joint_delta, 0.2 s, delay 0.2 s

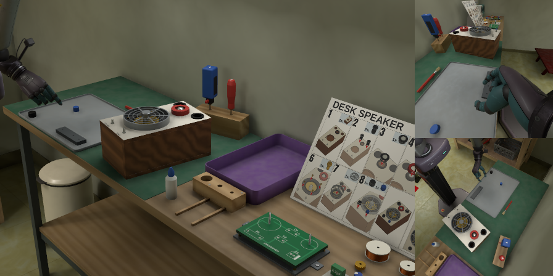R joints -30 66 25 107 99 -75 46, 413 170 114, 60 -7 -80, -10 -99 1, 30, tips 15 15 124, 15 78 126, 6 43 74, -10 40 66, -21 39 60. Torso joints 887. Base. Camera -424 -1495 821, 62 66 -43, 73 -68 1

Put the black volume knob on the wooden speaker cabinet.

R391578532372512453466501t500500500i500500500m500500500r500500500l500500500 B500500500
